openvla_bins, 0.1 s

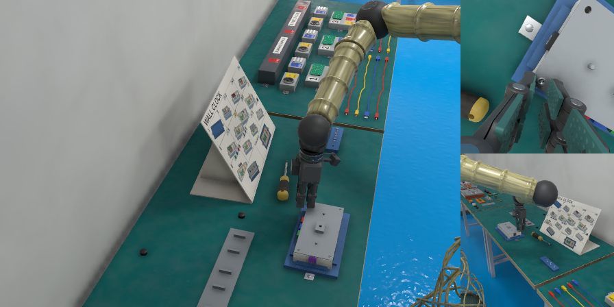R 212 129 1613, -2 81 58, -4 58 -81, 16. Base. Camera 1105, 0 -81 -58

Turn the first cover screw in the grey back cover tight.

129 130 126 128 96 105 36 128 128 128
